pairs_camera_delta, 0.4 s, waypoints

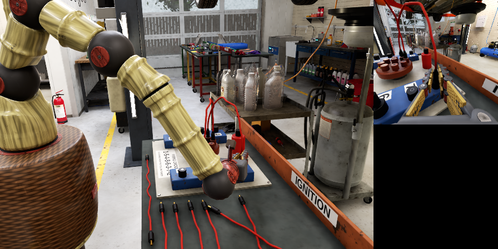R 186 112 973, 38 -14 92, 93 5 -38, 14. Base. Camera 548, -4 -94 -34

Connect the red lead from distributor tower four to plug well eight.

position x=-1 y=+5 z=+2 rotation rx=+0.2 ry=-0.3 rz=+0.8 grip=-14 | base forward=+0 left=+0 turn_left=+0.0
